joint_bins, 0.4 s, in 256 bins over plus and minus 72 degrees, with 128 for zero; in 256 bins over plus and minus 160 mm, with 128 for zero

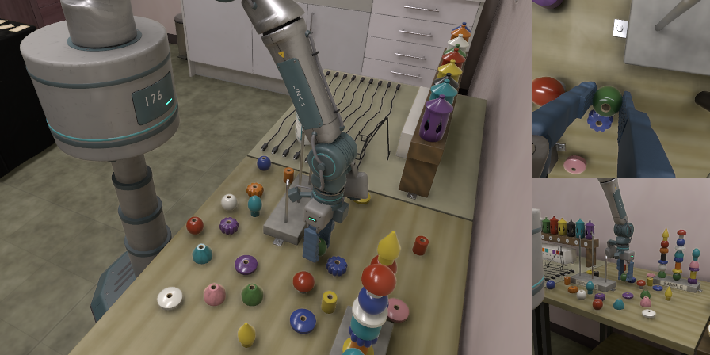R joints 6 80 71 0 29 1, 655 -68 34, 0 0 -100, 13 99 0, 39. Torso joints 412. Base. Camera 829 -688 731, -36 69 -62, 89 46 0

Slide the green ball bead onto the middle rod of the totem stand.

137 116 142 127 126 128 84 128 128 128 128
